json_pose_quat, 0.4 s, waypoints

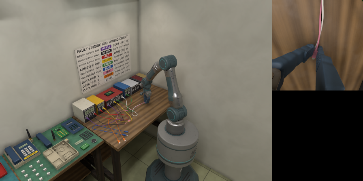R 444 -135 12, 8 -4 -100, 91 -40 9, 12. Base. Camera -512 1146 1087, 56 -66 -51, -77 -64 -1
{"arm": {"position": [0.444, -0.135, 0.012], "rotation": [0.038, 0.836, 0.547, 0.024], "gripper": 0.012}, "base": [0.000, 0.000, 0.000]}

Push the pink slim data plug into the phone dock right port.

{"arm": {"position": [0.444, -0.135, 0.015], "gripper": 0.010}}
